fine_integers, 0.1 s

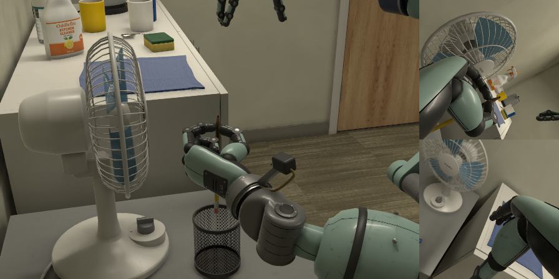R 465 -267 1025, 0 0 -100, 100 0 0, 96, tips 15 -12 123, 21 106 124, 4 106 125, -13 107 122. L 604 5 922, -35 -92 19, -94 35 -3, 0, tips 18 -36 106, 19 -53 107, 7 -44 68, -10 -41 61. Camera 761 696 1237, -18 -88 -43, -98 21 -2
46453,-26686,102452,22209,22194,-76,9600,1492,-1201,12307,2112,10563,12425,393,10632,12533,-1256,10666,12163,60439,479,92234,8047,-12153,10280,0,1767,-3641,10609,1944,-5338,10746,653,-4402,6822,-972,-4141,6052

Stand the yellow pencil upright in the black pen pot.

46450,-26688,102450,22205,22194,-55,9600,1492,-1200,12307,2113,10562,12425,393,10631,12533,-1256,10666,12164,60508,483,89949,7850,-11876,10487,57,1823,-3895,10513,1931,-5090,10618,650,-4413,6760,-971,-4139,6062
